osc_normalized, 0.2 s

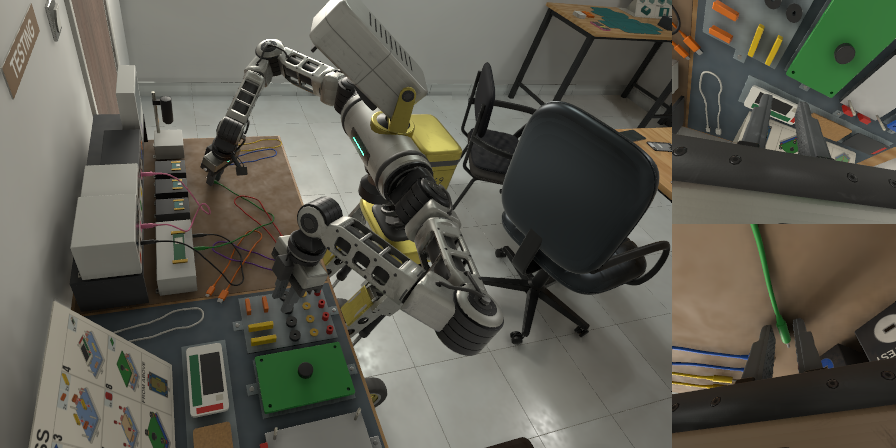R 419 -292 15, 21 -22 -95, 73 69 0, 21. L 354 299 184, 25 7 -97, -25 97 0, 26. Base. Camera 523 797 902, -32 -65 -69, -94 30 15

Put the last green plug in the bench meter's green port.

[0.000, 0.000, 0.000, 0.000, 0.000, 0.000, 0.95, 0.000, 0.000, 0.000, 0.000, 0.000, 0.000, 0.52, 0.000, 0.000, 0.000]
